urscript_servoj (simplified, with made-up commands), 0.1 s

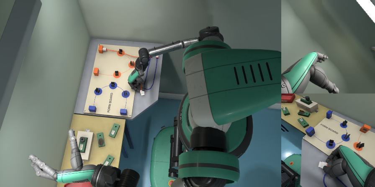R joints -20 50 -2 111 64 -62 12, 305 -273 22, -40 33 -85, 92 17 -36, 4, tips 15 33 125, 15 61 125, 6 43 75, -10 41 66, -21 39 60. L joints 57 36 2 129 42 -85 110, 461 217 702, 65 -76 2, -76 -65 0, 96, tips 15 12 123, 21 -106 124, 4 -106 125, -13 -107 122, -28 -104 102. Torso joints 375. Base. Camera 181 371 1440, 8 -40 -91, -99 -9 -4
right: servoj([-0.3569, 0.8704, -0.0341, 1.9294, 1.1137, -1.0821, 0.2101])
right: rq_move(244)
right: set_thumb([0.015, 0.033, 0.125])
right: set_index([0.015, 0.061, 0.125])
right: set_middle([0.006, 0.043, 0.075])
right: set_ring([-0.010, 0.041, 0.066])
right: set_little([-0.021, 0.039, 0.060])
left: servoj([0.9908, 0.6299, 0.0435, 2.2467, 0.7326, -1.4788, 1.9201])
left: rq_move(0)
left: set_thumb([0.015, 0.012, 0.123])
left: set_index([0.021, -0.106, 0.124])
left: set_middle([0.004, -0.106, 0.125])
left: set_ring([-0.013, -0.107, 0.122])
left: set_little([-0.028, -0.104, 0.102])
set_torso([0.375])
set_base([0.000, 0.000, 0.0000])

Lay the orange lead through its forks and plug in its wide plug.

right: servoj([-0.2812, 0.8880, -0.0881, 1.9086, 1.1330, -1.1472, 0.1790])
right: rq_move(228)
right: set_thumb([0.015, 0.029, 0.125])
right: set_index([0.015, 0.065, 0.125])
right: set_middle([0.006, 0.043, 0.074])
right: set_little([-0.021, 0.040, 0.060])
left: servoj([0.9904, 0.6296, 0.0432, 2.2456, 0.7323, -1.4778, 1.9195])
